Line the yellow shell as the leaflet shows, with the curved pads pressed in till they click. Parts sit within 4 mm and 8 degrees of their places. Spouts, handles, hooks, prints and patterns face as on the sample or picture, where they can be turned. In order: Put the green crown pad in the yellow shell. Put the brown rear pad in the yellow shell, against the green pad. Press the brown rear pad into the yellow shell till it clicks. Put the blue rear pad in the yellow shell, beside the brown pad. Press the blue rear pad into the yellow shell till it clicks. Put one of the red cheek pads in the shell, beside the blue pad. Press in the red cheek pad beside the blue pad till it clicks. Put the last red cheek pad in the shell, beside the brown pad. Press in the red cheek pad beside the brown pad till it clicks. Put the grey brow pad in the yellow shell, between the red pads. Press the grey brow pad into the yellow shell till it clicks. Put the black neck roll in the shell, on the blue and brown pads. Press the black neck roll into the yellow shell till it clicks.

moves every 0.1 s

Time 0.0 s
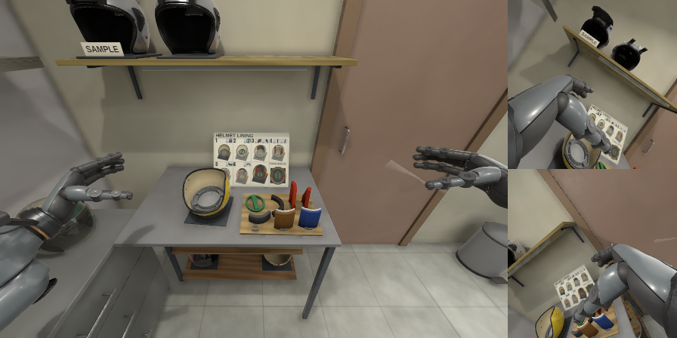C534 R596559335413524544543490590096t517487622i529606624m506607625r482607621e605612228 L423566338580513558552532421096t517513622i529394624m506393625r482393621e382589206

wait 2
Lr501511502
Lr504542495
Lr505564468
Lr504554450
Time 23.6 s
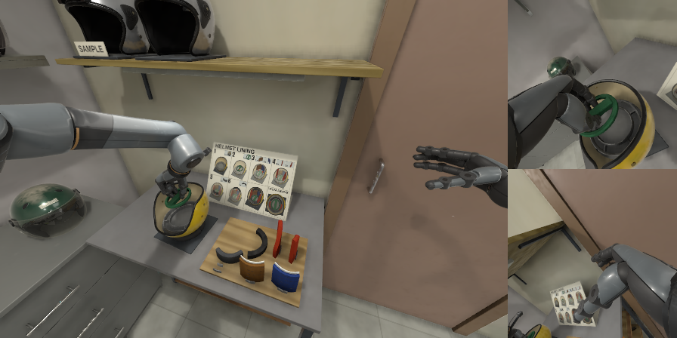C534 R596559335413524544543490590096t517487622i529606624m506607625r482607621e605612228 L434614373501600499591499459015t517468623i525436624m506438624r486457556e416523294

L498539500500506501500
L501534499501505501500
L502525498
L502516498500502500500
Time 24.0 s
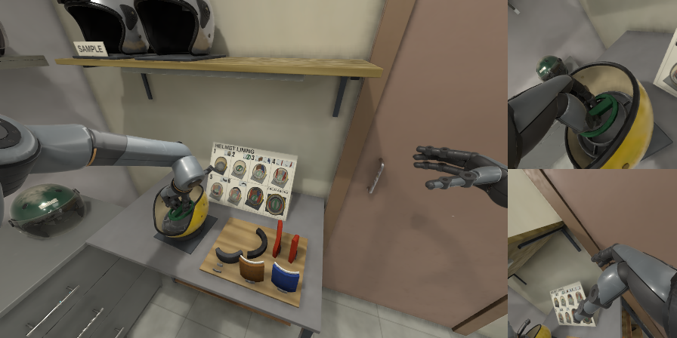C534 R596559335413524544543490590096t517487622i529606623m506607625r482607621e605612228 L434627372500600499588500453015t517468623i525436624m506438624r486457556e417529298

L502508499500501500500
L501506499
L500504500
L500503500
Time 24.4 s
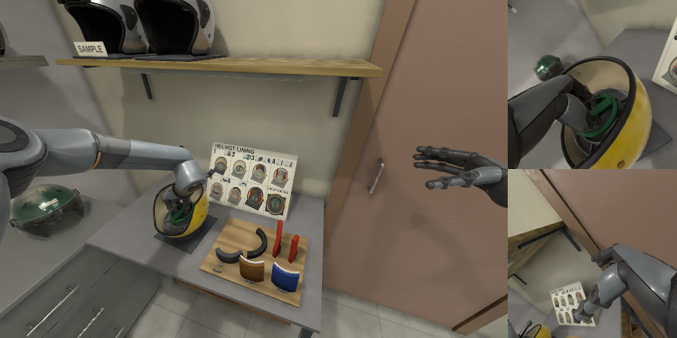C534 R596559335413524544543490590096t517487622i529606623m506607625r482607621e605612228 L434630372500600499588500453015t517468623i525436624m506438624r486457556e417530298

L500502500
L500502500
hold
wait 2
L500501499
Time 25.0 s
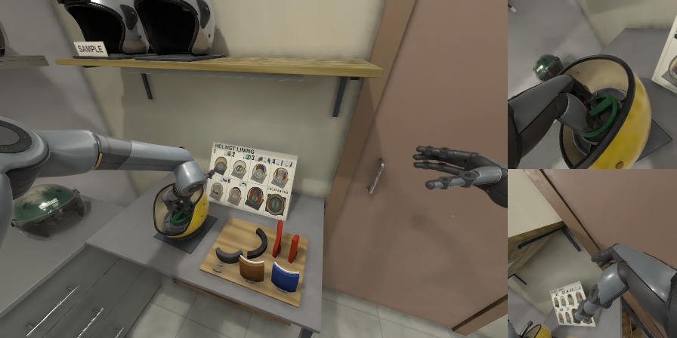C534 R596559335413524544543490590096t517487622i529606623m506607625r482607621e605612228 L434630372500600499588500453015t517468623i525436624m506438624r486457556e417531299

L501502499500501501500
L501502499500501502500
L501502499
L501503499
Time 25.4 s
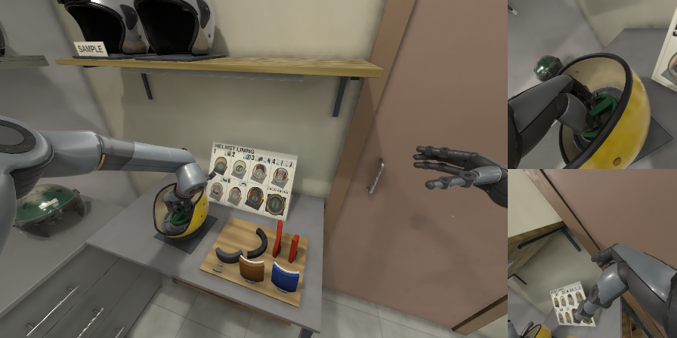C534 R596559335413524544543490590096t517487622i529606623m506607625r482607621e605612228 L435631372498600500588502452015t517468623i525436624m506438624r486457556e418531299

L500505499
L500506500
L500506500
L500505500
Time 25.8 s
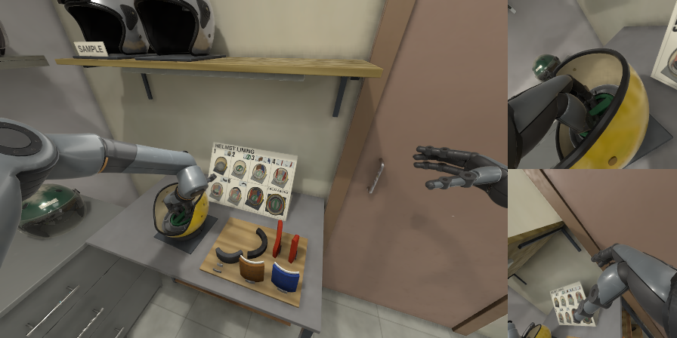C534 R596559335413524544543490590096t517487622i529606624m506607625r482607621e605612228 L435634372498600499588501452015t517468623i525436624m506438624r486457556e419533300

L500504500
L500503500t500494499i500504499
L500502500
hold
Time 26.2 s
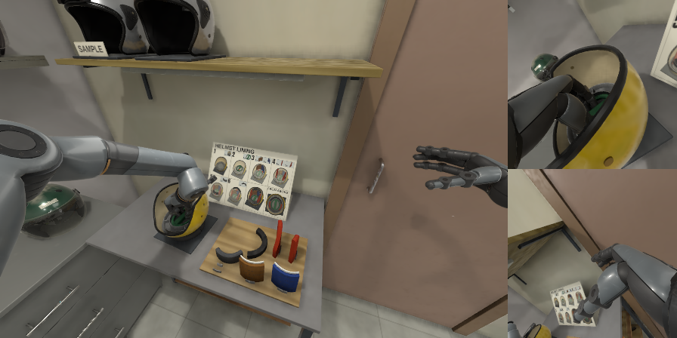C534 R596559335413524544543490590096t517487622i529606623m506607625r482607621e605612228 L435635372498600499588501452015t517468623i525437624m506438624r486457556e419533300

hold
hold
Lt500497499i500502499m500502499
Lt500500499i500501500m500501500
Lt500501500i500499500m500499500
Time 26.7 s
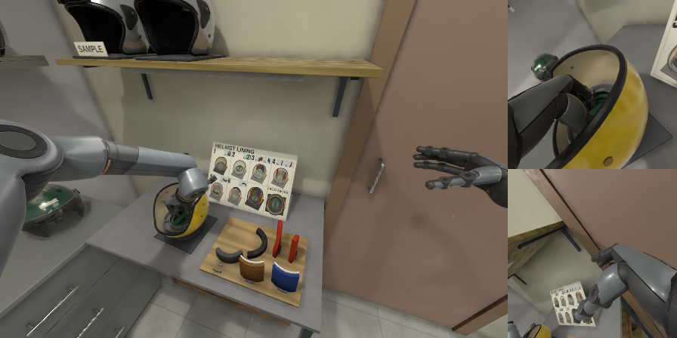C534 R596559335413524544543490590096t517487622i529606623m506607625r482607621e605612228 L435635372498600500588501452016t516469623i525437624m506438624r486457556e419533300

Lt500501500i500498500m500498500
Lt500502500i500497500m500497500
Lt500503500i500496500m500497500
Lt500504500m500496500
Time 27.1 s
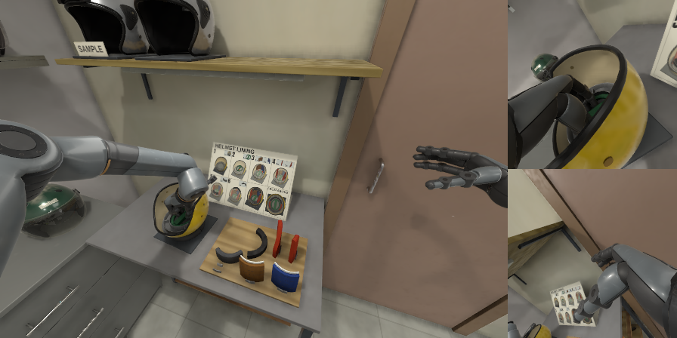C534 R596559335413524544543490590096t517487622i529606623m506607625r482607621e605612228 L435635372498600500588501452021t516471623i525434624m506435625r486457556e419533300

Lr500502504
Lr500501505
Lr500501505
Lr500501506
